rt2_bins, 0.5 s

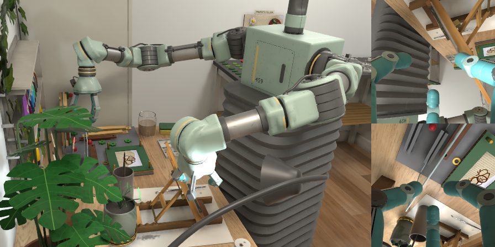R 592 -376 199, 9 17 -98, -95 31 -3, 32, tips 0 -24 147, 21 12 147, -21 12 146. L 507 156 235, -49 -45 -75, 87 -35 -36, 61, tips 0 39 147, 33 -19 146, -33 -19 146. Base. Camera 1058 807 763, -55 -72 -42, -81 58 6

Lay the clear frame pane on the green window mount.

0 129 127 128 128 128 128 197 128 128 128 128 128 128 128 128 128 128 128 128 128 128 128 145 128 128 128 128 128 128 128 128 128 128 128 128
